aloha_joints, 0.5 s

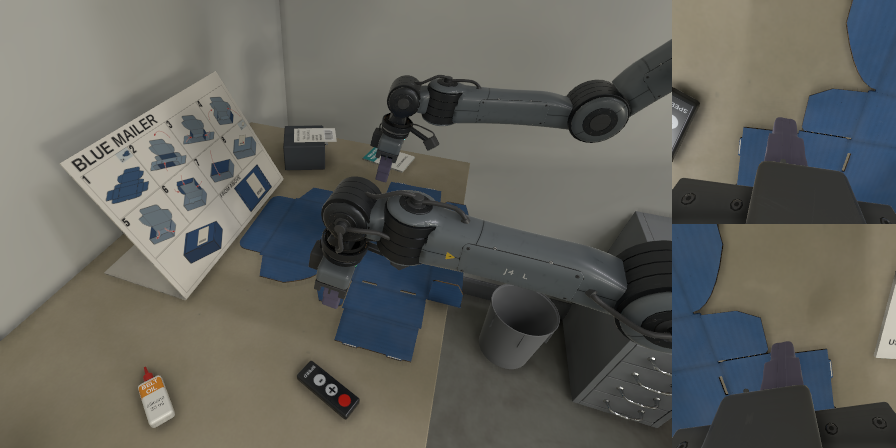R joints 34 -3 -5 59 -1 -85 5, 645 -193 50, 14 1 -99, 3 -100 0, 0. L joints 32 -2 -4 63 1 -87 5, 634 209 51, 14 0 -99, 3 -100 0, 0. Torso joints 539. Base. Camera 499 599 582, 24 -71 -66, -94 -33 2
[0.551, -0.028, -0.072, 1.100, 0.013, -1.516, 0.094, 0.00, 0.595, -0.044, -0.081, 1.026, -0.022, -1.485, 0.089, 0.00, 0.539, 0.000, 0.000, 0.000]

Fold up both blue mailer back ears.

[0.605, -0.045, -0.090, 0.913, 0.026, -1.381, 0.112, 0.00, 0.664, -0.057, -0.107, 0.813, -0.011, -1.336, 0.097, 0.00, 0.539, 0.000, 0.000, 0.000]
